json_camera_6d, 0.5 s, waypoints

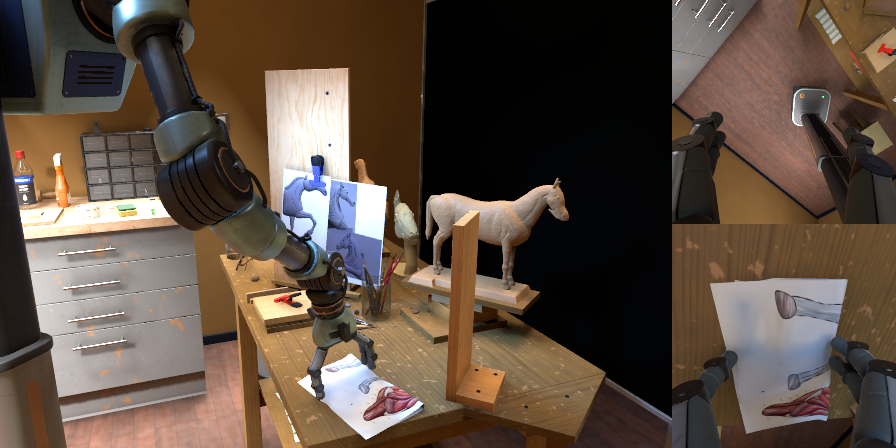R 17 296 1017, 19 91 37, 79 -37 50, 103, tips 0 -61 146, 12 59 147, -12 58 147. L -687 -341 1246, 1 97 25, 90 10 -42, 126, tips 0 75 145, 12 -74 147, -12 -74 147. Camera 1353, -1 -97 -25
{"right": {"position": [0.017, 0.296, 1.017], "rotation": [-0.587, -0.195, 0.786, 0.786, -0.370, 0.495], "gripper": 0.103, "thumb": [0.000, -0.061, 0.146], "index": [0.012, 0.059, 0.147], "middle": [-0.012, 0.058, 0.147]}, "left": {"position": [-0.687, -0.341, 1.246], "rotation": [0.427, -0.233, 0.874, 0.904, 0.097, -0.416], "gripper": 0.126, "thumb": [0.000, 0.075, 0.145], "index": [0.012, -0.074, 0.147], "middle": [-0.012, -0.074, 0.147]}}

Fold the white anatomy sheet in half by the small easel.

{"right": {"position": [0.020, 0.305, 1.020], "rotation": [-0.588, -0.191, 0.786, 0.804, -0.240, 0.544], "gripper": 0.101, "thumb": [0.000, -0.060, 0.146], "index": [0.012, 0.059, 0.147], "middle": [-0.012, 0.059, 0.147]}, "left": {"position": [-0.687, -0.341, 1.246], "rotation": [0.427, -0.233, 0.873, 0.904, 0.097, -0.416], "gripper": 0.126, "thumb": [0.000, 0.075, 0.145], "index": [0.012, -0.074, 0.147], "middle": [-0.012, -0.074, 0.147]}}
